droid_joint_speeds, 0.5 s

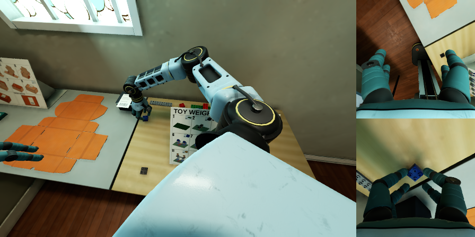R joints 87 44 -113 77 -87 65 126, 535 -278 829, 0 0 -100, 5 100 0, 28, tips 18 -22 131, 19 22 131, -19 22 131, -19 -21 131. L joints 111 42 -94 101 -73 97 -30, 457 152 1100, 0 0 -100, 0 -100 0, 112, tips 19 66 131, 19 -66 131, -19 -66 131, -19 66 131. Torso joints 710. Base. Head -52 54. Camera 99 -58 1401, 36 -46 -81, -79 -62 0

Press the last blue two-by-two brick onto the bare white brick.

[-0.09, -0.05, -0.01, -0.10, -0.01, -0.08, -0.05, 0.77, 0.000, 0.004, 0.000, 0.000, -0.004, 0.000, 0.000, -0.004, 0.000, 0.000, 0.004, 0.000, 0.00, 0.00, 0.00, 0.00, 0.00, 0.00, 0.00, 0.00, 0.000, 0.000, 0.000, 0.000, 0.000, 0.000, 0.000, 0.000, 0.000, 0.000, 0.000, 0.000, 0.000, 0.000, 0.000, 0.000, 0.00, 0.00]
